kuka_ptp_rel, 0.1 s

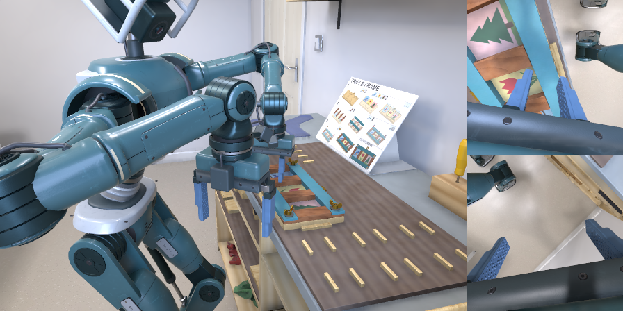R joints 91 86 -75 133 -79 101 -22, 300 -331 194, 0 1 -100, 94 -34 0, 110. L joints 103 27 -109 117 -86 73 -15, 360 67 95, 0 0 -100, -97 23 0, 36. Torso joints 377. Base. Camera 368 -844 515, -12 92 -36, 99 12 -2

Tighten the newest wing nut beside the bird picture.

L: PTP_REL {A1 0.29, A2 1.75, A3 -0.38, A4 1.50, A5 -0.45, A6 -0.07, A7 4.05}
